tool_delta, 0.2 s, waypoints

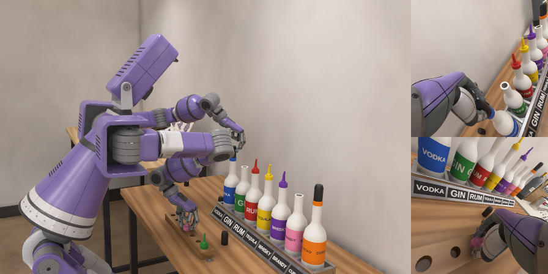R -60 657 1361, 0 100 0, 95 0 -32, 21, tips 15 27 125, 25 63 126, 6 64 126, -10 42 57. L 126 395 1551, 0 100 0, -100 0 5, 18, tips 13 -27 124, 24 -60 125, 5 -60 125, -10 -43 56. Base. Camera 703, 0 22 98, 100 -2 0

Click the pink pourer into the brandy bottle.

R500500482500500500485t503528490i496483494m500487495r500499501 L500500500500500500487t500501500i500499500m499500500r500500500 B500500500
